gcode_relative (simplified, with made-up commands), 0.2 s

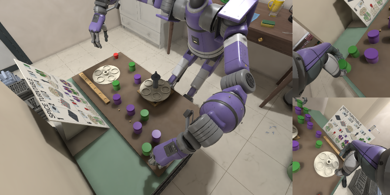R 523 -287 202, 0 0 -100, 93 36 0, 50, tips 15 14 124, 24 79 125, 7 79 126, -10 41 66. L 699 342 78, 0 0 -100, -90 44 0, 34, tips 15 -22 124, 24 -71 125, 6 -71 125, -10 -40 64. Base. Camera 845 431 652, -41 -47 -79, -73 68 -3

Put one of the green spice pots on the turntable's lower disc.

T1 G91 G1 X0.0 Y0.0 Z0.0 A0.0 B0.0 C0.0 S49.8
T2 G91 G1 X-11.5 Y-12.8 Z32.4 A0.0 B0.0 C-1.8 S19.2
T2 M100 (middle) 0.0 1.5 -0.2
T2 M100 (ring) 0.0 -0.6 -1.7
